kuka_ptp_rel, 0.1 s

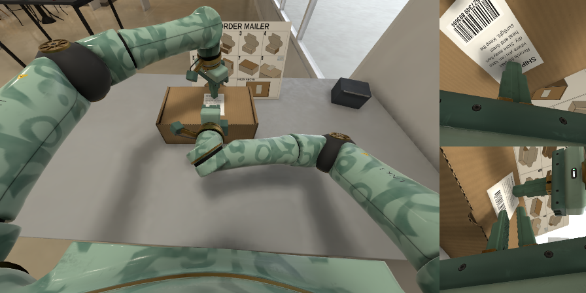R joints 73 7 -89 112 33 -128 -139, 526 45 147, 96 4 -29, 29 0 96, 13. L joints 102 9 -91 58 118 -99 34, 641 49 127, 13 -6 -99, 71 70 5, 0. Torso joints 252. Base. Head 3 56. Camera 174 4 474, 56 3 -83, 5 -100 0

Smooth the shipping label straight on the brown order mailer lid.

R: PTP_REL {A1 -0.40, A2 -0.06, A3 0.15, A4 0.45, A5 0.06, A6 -0.72, A7 0.10}
L: GRIP(3.0)
